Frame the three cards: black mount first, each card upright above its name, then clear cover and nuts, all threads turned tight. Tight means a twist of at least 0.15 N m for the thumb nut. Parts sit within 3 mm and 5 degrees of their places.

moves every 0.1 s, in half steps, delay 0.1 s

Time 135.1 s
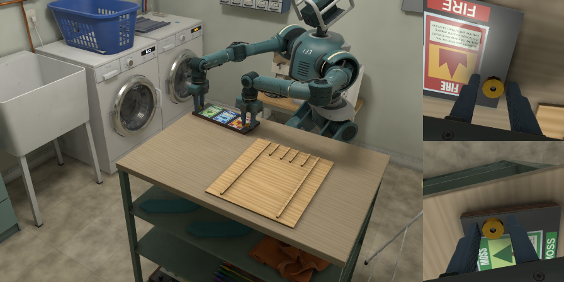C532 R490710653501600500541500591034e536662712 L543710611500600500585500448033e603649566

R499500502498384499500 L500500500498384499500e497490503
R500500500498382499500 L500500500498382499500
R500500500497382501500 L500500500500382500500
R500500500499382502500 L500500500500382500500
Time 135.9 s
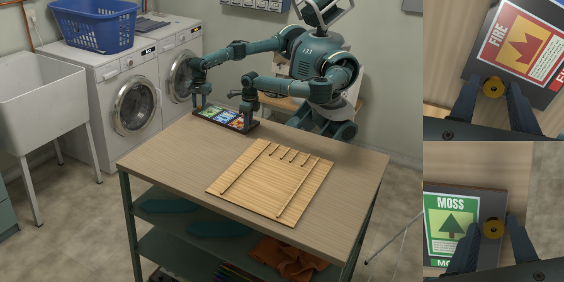C532 R490710653500600500402500521034e535660713 L543710611500600500533500594033e603647566

R500500500498382499500 L500500500499382502500e502490501
R500500500498382499500 L500500500499382502500
R500500500498384499500 L500498500500384500500
R499500497497382501500 L500500500500382500500
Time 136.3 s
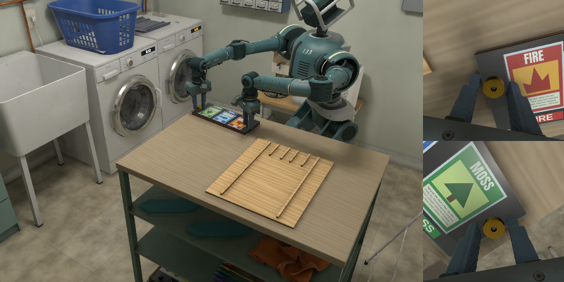C532 R490710653501600500422501437034e535660713 L543710611500600500447500585033e603646566

R498500499497382501500 L500500500498382499500e497494503
R499500502500384500500 L500500500498384499500
R500500500500382500500 L500500500500384500500e499492502
R501500498500390500500 L500500500500392500500
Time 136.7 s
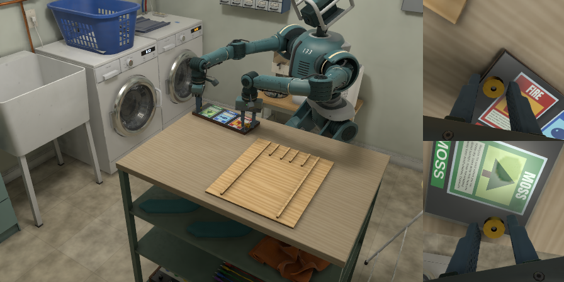C532 R490710653501600500500500400034e535659713 L543710611500600500401500512033e603645566

R500498500500440500500 L500500500500440500500
R500500500500500500482 L500500500500498500482
R500500500500556500500 L500500500500556500500
R502500501500598500500 L500500500500598500500
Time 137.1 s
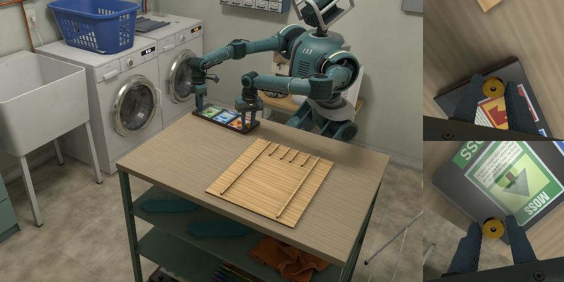C532 R490710653500600500528500404027e535659713 L543710611500600500401500485025e603644566

R502500501500616500500 L500500500500614500500e500502500
R500500500502616501500 L500500500500616500500
R500500500503616499500 L500500500501618498500
R500500500502618501490e502512496 L500502500501618498500
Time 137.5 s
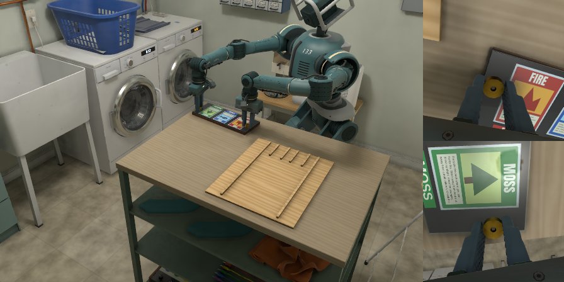C532 R490710653500600500446500416023e535659713 L543710611500600500423500564023e603645566

R500500500502618501500 L500502500500618500500
R500500500502618501500 L500502500502618501500e500500500
R500500500502618501500 L500502500502618501500
R500500500503618499500 L500502500500618500500
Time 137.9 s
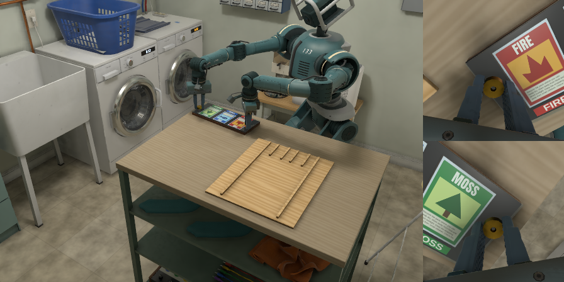C532 R490710653500600500401500490022e535661713 L543710611500600500503500600023e602646566

R500500500501618498500 L500502500500618500500
R500502500502618501500 L500502500502618501500
R500502500502618501500 L500502500503618499500e500502500
R500502500502618501500 L500502500501618498500
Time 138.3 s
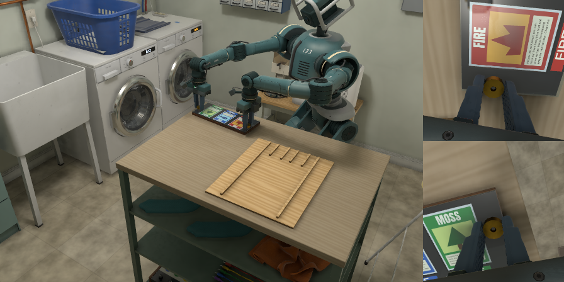C532 R490710653501600500430500571022e535661713 L543710611500600500579500561023e603648566

R500502500502618501500 L500502500500618500500
R500502500502618501500 L500502500502618501500
R499502502503618499500 L500502500500618500500e500500500
R499502502503618499500 L500502500500618500500
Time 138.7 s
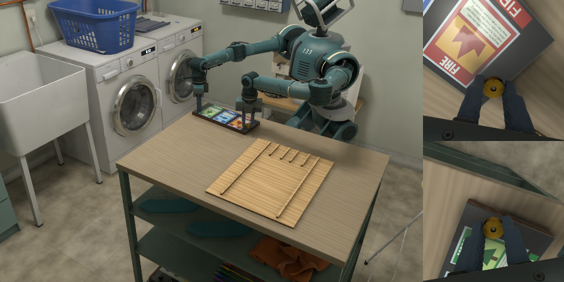C532 R490710653500600499511501599022e535662713 L543710611500600500597500476023e603649566

R499502502503620499500 L500502500500618500500
R500502500503614499500 L500502500500612500500
R500500500500474500500 L500500500500474500490
R500500500499428502490
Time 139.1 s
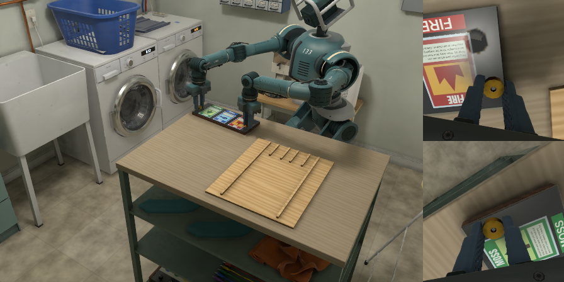C532 R490710653501600499575500566024e535663713 L543710611500600500555500417022e603650566

hold
hold
hold
R500500500501508498500 L500500500500510500500
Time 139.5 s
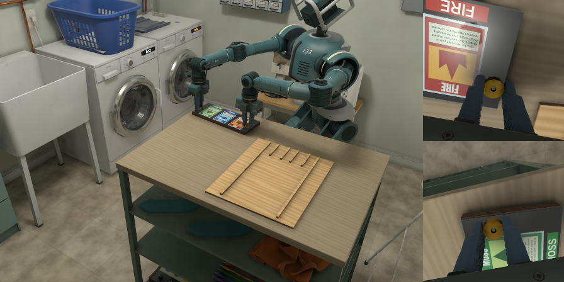C532 R490710653500600499552501585023e535662713 L543710611500600500578500437022e603650566

R500500500501518498500 L500500500500518500500
R500500500500520500500 L500500500500520500500
R500500500500520500500 L500500500500518500500
R500500500500520500500 L500500500500516500500e497494503
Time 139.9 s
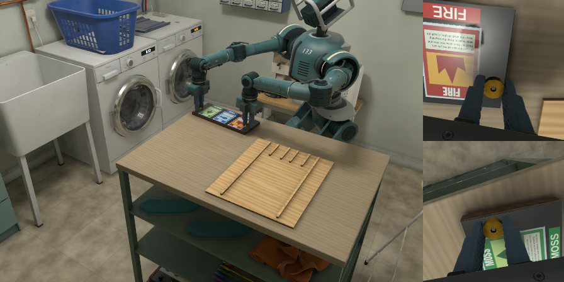C532 R490710653500600499561500580023e535662713 L543710611500600500569500428022e603650566

R500500500500518500500 L500500500500514500500
hold
hold
R500500500500504500517 L500500500500544500500
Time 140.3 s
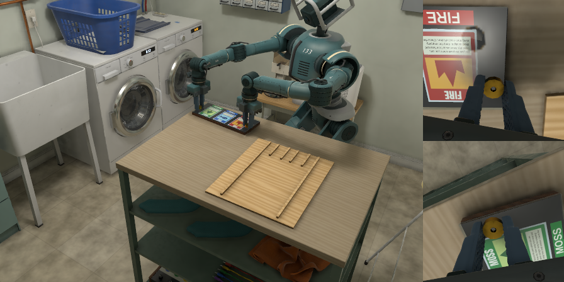C532 R490710653500600499567500574023e535662713 L543710611500600500564500423022e603649566

L500500500500586500500
R500498500 L500500500500598500500
L500500500500596500500
R500500500 L500500500500466500500
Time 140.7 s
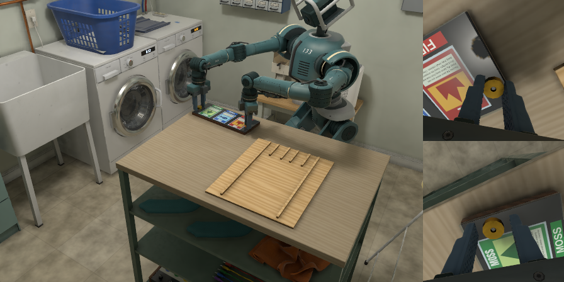C532 R490710653500600499568500573040e535662713 L543710611500600500511500401022e603650565

R500502500
hold
hold
hold
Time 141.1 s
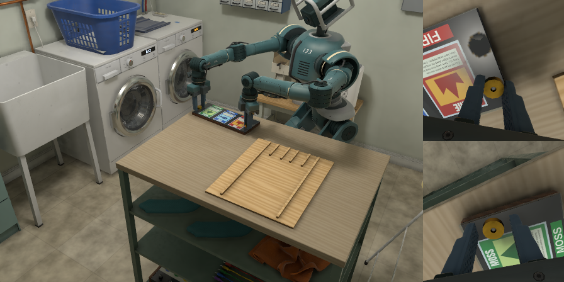C532 R490710653500600499568500573040e535662713 L543710611500600500533500406022e603651565

L500500500500508500500
L500500500500516500500
L500500500500520500500
L500500500500520500500
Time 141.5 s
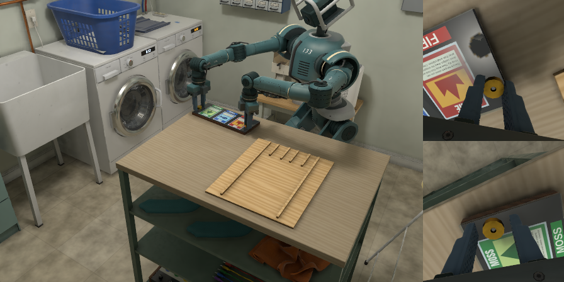C532 R490710653500600499568500573040e535662713 L543710611500600500527500404022e603651565

L500500500500520500500
L500500500500516500500
L500500500500510500500
hold
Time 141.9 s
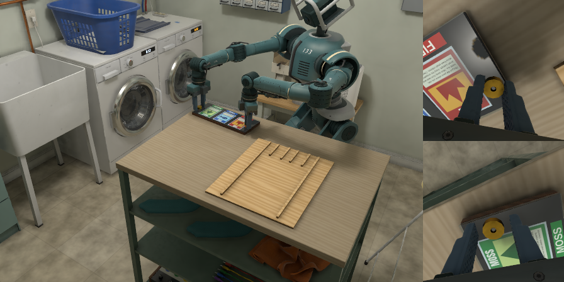C532 R490710653500600499568500573040e535662713 L543710611500600500517500401022e603651565

hold
R500484500500500500510 L500500500500504500528
R500468500 L500498500
R506450502 L500486500e499486502
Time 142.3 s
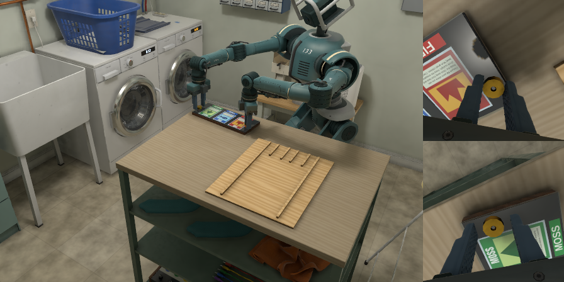C532 R490707653500600499568500573046e535662713 L543710611500600500515500401029e603651565

R512438507 L502468501
R524434519 L506450502
R537438529 L514438502
R540448533e483482558 L533436505e510486498
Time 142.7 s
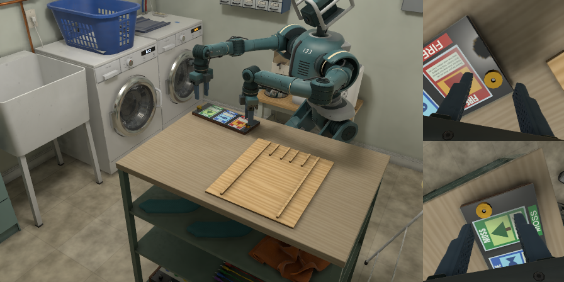C532 R494694656500600499568500573050e533657717 L544702611499600500514500401050e603647565

R538460528e488472552 L548440510e528474490
R529474519e494476534 L551450509
R519484512e498486521 L544460508
R508492506e500490515 L533472505
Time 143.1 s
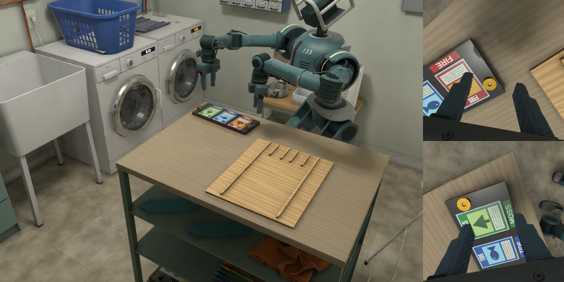C532 R501687661500600500568500573050e531652728 L554690613499600500514500401050e609642563

L520484504
L510494502
hold
hold
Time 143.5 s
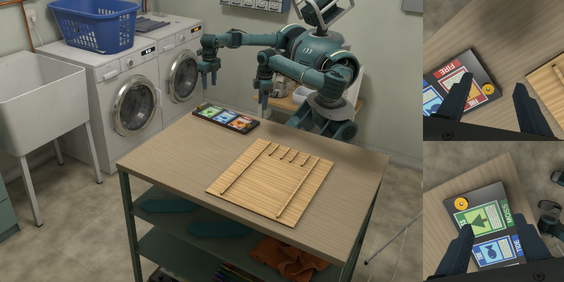C532 R502686662500600500568500573050e531651729 L558687614499600500514500401050e612640562

hold
hold
hold
hold
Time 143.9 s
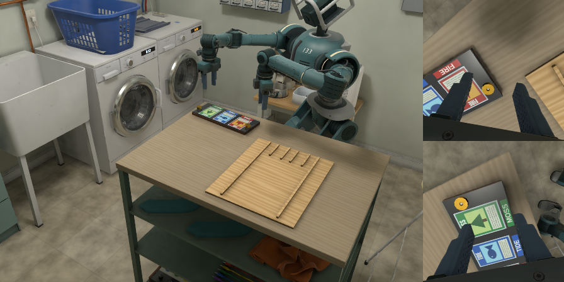C532 R502686662500600500568500573050e531651729 L558686614499600500514500401050e612640562

hold
hold
hold
hold
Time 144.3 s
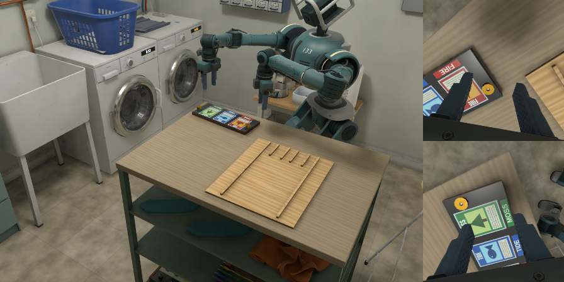C532 R502686662500600500568500573050e531651729 L558687614499600500514500401050e612640562

done
